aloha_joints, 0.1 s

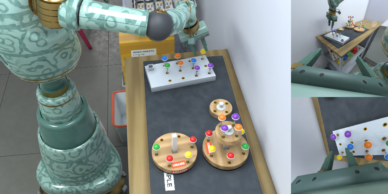R joints 82 44 -106 83 83 -70 3, 553 -317 136, 30 -13 -94, -87 36 -33, 36. L joints 5 65 -42 124 124 -27 96, 315 133 199, 27 -90 -35, -96 -20 -22, 110. Torso joints 453. Base. Camera -205 -1184 1095, 33 59 -73, 84 -54 -6
[0.094, 1.137, -0.735, 2.169, 2.157, -0.470, 1.678, 1.00, 1.426, 0.773, -1.845, 1.453, 1.449, -1.214, 0.047, 0.33, 0.453, 0.000, 0.000, 0.000]

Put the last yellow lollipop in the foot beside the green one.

[0.094, 1.137, -0.735, 2.169, 2.157, -0.470, 1.678, 1.00, 1.390, 0.638, -1.818, 1.286, 1.465, -1.173, -0.058, 0.33, 0.453, 0.000, 0.000, 0.000]
